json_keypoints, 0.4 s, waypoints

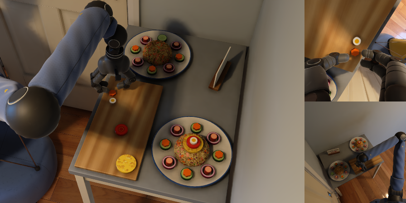R 475 -460 48, -9 5 -99, -90 43 10, 29, tips 0 -27 158, 15 25 160, -15 25 160. Base. Camera 54 -1270 1181, 36 48 -80, 81 -58 2
{"arm": {"points": [485.8, -465.1, 167.0, 497.0, -470.2, 45.2, 452.7, -449.3, 50.2], "thumb": [0.0, -26.8, 158.3], "index": [15.2, 24.9, 160.0], "middle": [-15.2, 24.8, 160.1]}, "base": [0.0, 0.0, 0.000]}

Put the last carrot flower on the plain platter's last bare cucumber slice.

{"arm": {"points": [487.2, -464.9, 133.9, 498.4, -469.4, 12.0, 453.3, -450.5, 17.0], "thumb": [0.0, -26.9, 158.3], "index": [15.2, 24.2, 159.8], "middle": [-15.2, 24.9, 160.1]}, "base": [-0.1, -0.1, 0.000]}
